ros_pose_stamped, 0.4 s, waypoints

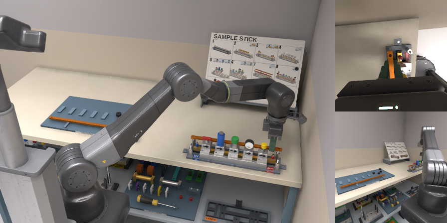R 456 -608 70, 0 -1 -100, -100 0 0, 13. Base. Camera -699 -518 933, 81 23 -54, 26 -96 -1
pose: {position: {x: 0.4555, y: -0.6080, z: 0.0695}, orientation: {x: 0.705, y: -0.709, z: 0.006, w: 0.003}}
gripper: {position: 0.0131}
base: {forward: 0.0000, left: 0.0000, turn_left: 0.000}

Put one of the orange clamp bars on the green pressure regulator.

pose: {position: {x: 0.4564, y: -0.6080, z: 0.0621}, orientation: {x: 0.702, y: -0.712, z: 0.001, w: 0.004}}
gripper: {position: 0.0004}
